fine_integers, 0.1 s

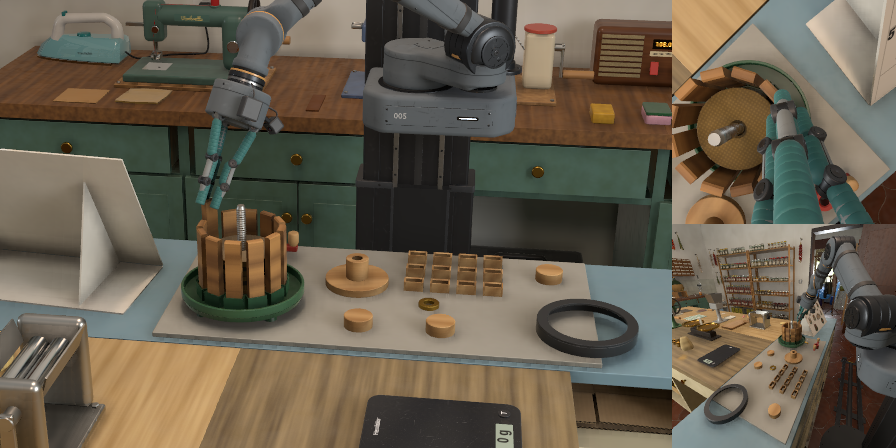R 522 -324 182, 43 -25 -87, -7 -97 25, 15. Camera 2239 97 894, -91 -11 -40, -12 99 1
52214,-32401,18231,28103,-190,6466,1451

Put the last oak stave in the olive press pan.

52196,-32322,18174,28076,-171,6434,864
